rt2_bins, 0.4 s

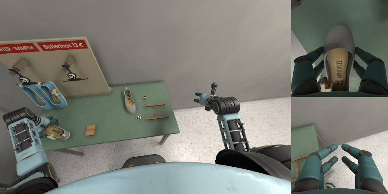R 428 -389 202, 68 -22 -70, -31 -95 0, 8, tips 19 -12 131, 19 12 131, -19 13 131, -19 -12 131. L 401 576 63, 10 20 -98, 88 -47 0, 66, tips 19 40 130, 19 -42 131, -19 -40 131, -19 36 131. Base. Camera 124 -8 687, 58 -7 -81, -12 -99 0

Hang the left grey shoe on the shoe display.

0 128 128 128 128 128 128 236 128 128 128 128 128 128 128 128 128 128 128 128 135 111 131 137 126 72 138 128 128 128 128 128 128 128 128 128 128 128 128 128 128 128
